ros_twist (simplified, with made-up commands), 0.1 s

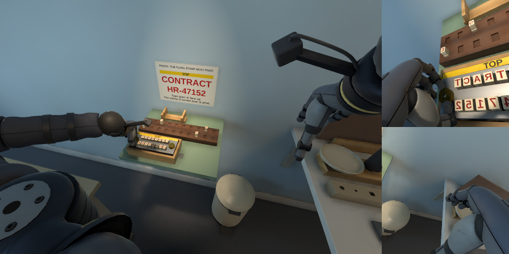R 424 -37 1128, 0 0 -100, 100 0 0, 96, tips 15 -12 123, 21 106 124, 4 106 125, -13 107 122, -28 104 102. L 376 480 851, 0 0 -100, -75 -66 0, 10, tips 17 -29 107, 17 -64 109, 7 -44 69, -10 -40 61, -21 -40 56. Camera 121 43 1353, 62 38 -69, 52 -85 0

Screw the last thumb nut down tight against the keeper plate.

right_twist: {linear: {x: 0.000, y: 0.000, z: 0.000}, angular: {x: 0.00, y: 0.00, z: 0.00}}
right_gripper: {position: 0.096}
right_thumb: {thumb_x: 0.000, thumb_y: 0.000, thumb_z: 0.000}
right_index: {index_x: 0.000, index_y: 0.000, index_z: 0.000}
right_middle: {middle_x: 0.000, middle_y: 0.000, middle_z: 0.000}
right_ring: {ring_x: 0.000, ring_y: 0.000, ring_z: 0.000}
right_little: {little_x: 0.000, little_y: 0.000, little_z: 0.000}
left_twist: {linear: {x: 0.000, y: 0.000, z: 0.000}, angular: {x: 0.00, y: 0.00, z: -0.06}}
left_gripper: {position: 0.000}
left_thumb: {thumb_x: 0.000, thumb_y: 0.000, thumb_z: 0.000}
left_index: {index_x: 0.000, index_y: 0.000, index_z: 0.000}
left_middle: {middle_x: 0.000, middle_y: 0.001, middle_z: -0.019}
left_ring: {ring_x: 0.000, ring_y: 0.000, ring_z: -0.012}
left_little: {little_x: -0.002, little_y: 0.001, little_z: -0.012}
